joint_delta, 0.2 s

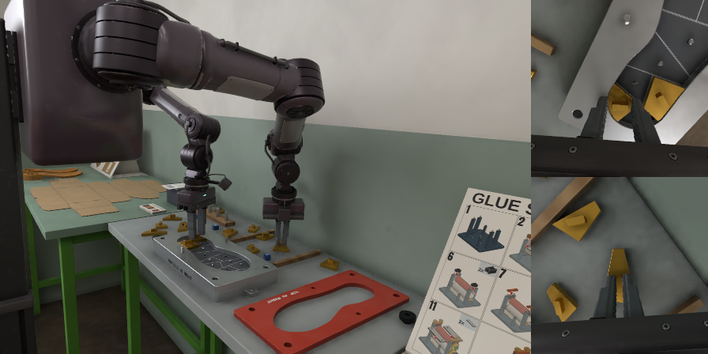R joints 84 6 -115 64 -57 4 96, 552 -6 25, 7 10 -99, 81 -58 0, 7. L joints 85 35 -113 116 -68 -15 -76, 353 116 51, 0 0 -100, -91 -42 0, 28. Torso joints 822. Base. Camera -118 -775 399, 61 77 -19, 79 -61 3

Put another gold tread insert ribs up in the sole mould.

R514507504520491504490493 L513510508510488509507500 B500500500
